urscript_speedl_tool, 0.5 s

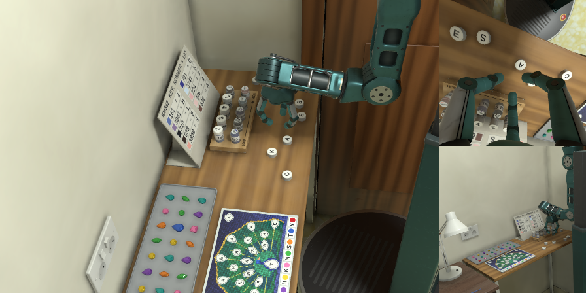R 61 1179 1171, 0 100 1, -36 1 -93, 38, tips 0 -27 152, 24 14 152, -24 14 153. Base. Camera 1258, -7 74 67, 100 9 0

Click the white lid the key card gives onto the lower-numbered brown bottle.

speedl(in_tool([0.039, 0.013, 0.067, 0.00, 0.00, -0.07]), a=5)
rq_move(189)
set_thumb([0.000, 0.000, 0.000])
set_index([0.000, 0.000, 0.000])
set_middle([0.000, 0.000, 0.000])
set_base([0.000, 0.000, 0.000])
